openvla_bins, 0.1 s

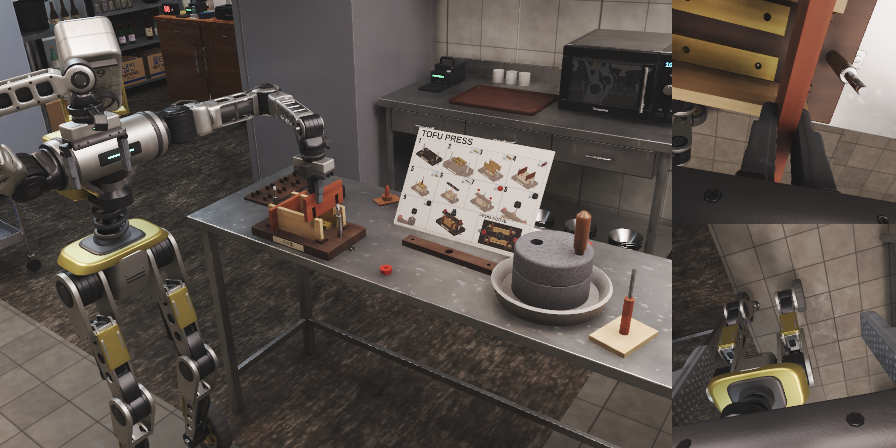R -495 -105 1392, 6 89 45, -65 37 -66, 110. L -55 -73 1844, 6 89 45, 78 24 -58, 11. Base. Camera 1760, -6 -89 -45

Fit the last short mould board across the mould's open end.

128 128 128 128 128 128 255 128 130 129 128 128 128 1 128 128 128
